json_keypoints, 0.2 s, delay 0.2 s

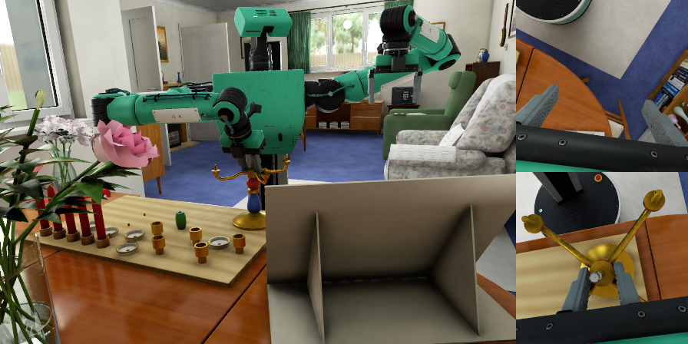R 450 5 174, -44 16 -88, 32 95 0, 32. L 352 406 344, 0 0 -100, 0 100 0, 110. Base. Camera 1427 134 427, -96 -11 -26, -10 99 -5
{"right": {"points": [503.7, -13.4, 279.6, 442.1, -19.2, 173.5, 458.8, 29.7, 173.7]}, "left": {"points": [352.5, 406.7, 463.7, 352.3, 471.5, 343.6, 352.3, 341.5, 343.8]}, "base": [0.0, 0.0, 0.000]}

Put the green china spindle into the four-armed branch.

{"right": {"points": [503.5, -13.0, 279.1, 438.8, -27.5, 173.2, 461.4, 38.4, 173.3]}, "left": {"points": [352.2, 406.6, 463.9, 351.9, 471.4, 343.7, 351.9, 341.4, 344.0]}}
